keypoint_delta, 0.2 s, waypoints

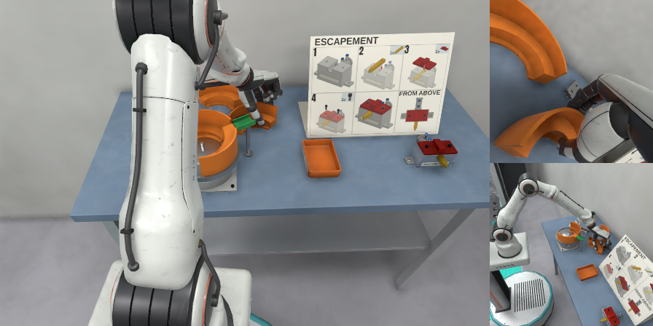R 51 641 793, 33 94 -10, 28 0 96, 39, tips 21 36 177, 34 96 178, 9 97 178, -14 57 93, -31 56 85. Base. Camera 1538, -1 74 67, 100 1 0

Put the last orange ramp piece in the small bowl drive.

R500505499507501526492500477t500510500i500491500m500488500r500500499l500500500 B501499500
